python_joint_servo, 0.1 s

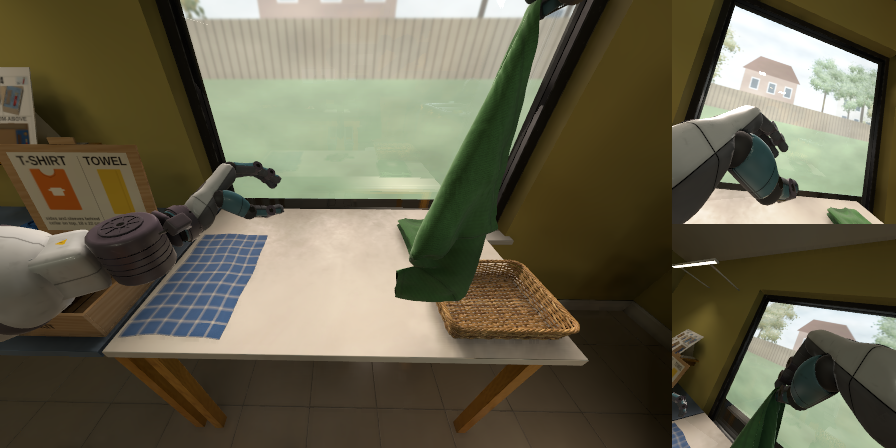R joints 49 125 2 125 17 9 124, 593 -244 653, 54 54 -65, 61 28 74, 0, tips 21 48 154, 30 64 155, 7 62 155. L joints 104 74 -81 135 -9 -33 137, 680 139 350, 51 -75 -43, -79 -21 -58, 50, tips 22 -23 153, 30 -93 154, 6 -93 154. Torso joints 412. Base. Head 0 35. Camera 232 -1 581, 82 0 -57, 0 -100 0
right.servo_j([0.861, 2.189, 0.033, 2.179, 0.302, 0.154, 2.161])
right.gripper.move(0.000)
right.move_thumb(0.021, 0.048, 0.154)
right.move_index(0.030, 0.064, 0.155)
right.move_middle(0.007, 0.062, 0.155)
left.servo_j([1.823, 1.296, -1.421, 2.363, -0.161, -0.574, 2.385])
left.gripper.move(0.050)
left.move_thumb(0.022, -0.023, 0.153)
left.move_index(0.030, -0.093, 0.154)
left.move_middle(0.006, -0.093, 0.154)
torso.move(0.412)
base.move(0.000, 0.000, 0.000)
head.move(0.000, 0.609)

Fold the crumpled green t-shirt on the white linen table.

right.servo_j([0.892, 2.192, 0.001, 2.177, 0.287, 0.177, 2.172])
right.move_thumb(0.024, 0.078, 0.142)
right.move_index(0.029, 0.043, 0.146)
right.move_middle(0.007, 0.053, 0.150)
left.servo_j([1.847, 1.297, -1.447, 2.363, -0.168, -0.576, 2.397])
left.move_thumb(0.021, -0.022, 0.153)
